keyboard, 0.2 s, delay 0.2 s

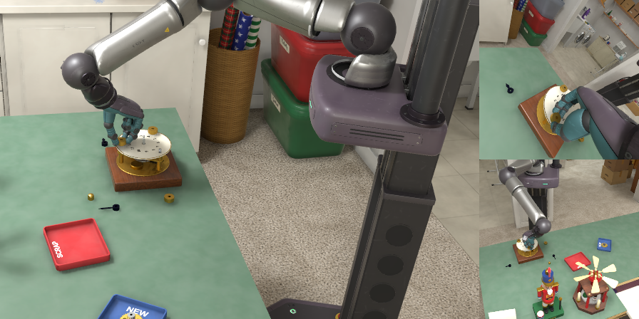R -185 879 1425, 0 100 -1, 75 0 66, 14, tips 15 32 124, 24 61 126, 6 60 125, -10 43 56, -22 42 51. Base. Camera 977, 6 54 84, 99 -11 0

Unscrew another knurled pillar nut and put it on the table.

> q23 x14
